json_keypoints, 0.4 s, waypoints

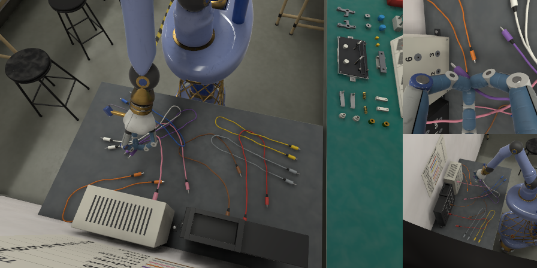R 532 -72 130, 49 -13 -87, -76 42 -49, 1, tips 0 -7 130, 8 4 133, -9 4 133. Base. Camera 727 165 809, -39 -7 -92, -22 98 2
{"arm": {"points": [473.5, -56.5, 234.1, 539.7, -76.0, 135.4, 523.9, -67.3, 125.2], "thumb": [0.0, -6.5, 130.3], "index": [8.4, 3.5, 133.2], "middle": [-8.8, 3.5, 133.1]}, "base": [0.0, 0.0, 0.000]}

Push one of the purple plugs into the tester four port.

{"arm": {"points": [510.4, -63.6, 255.8, 586.0, -37.9, 165.5, 567.7, -31.1, 154.9], "thumb": [0.0, 3.5, 123.3], "index": [-10.2, -6.0, 116.8], "middle": [9.7, -5.5, 116.7]}, "base": [0.1, 0.0, 0.000]}
